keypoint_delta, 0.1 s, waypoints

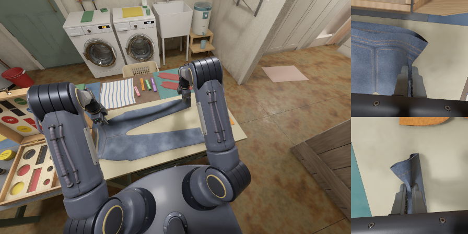R 57 653 588, 0 100 1, 29 1 -96, 7. L -434 668 416, 0 100 0, -28 0 96, 4. Base. Head -16 56. Camera 1556, 0 83 56, 100 0 0

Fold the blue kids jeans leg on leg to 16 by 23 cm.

R511466465499500494497500503 L508477472500500494498500502 B500500500
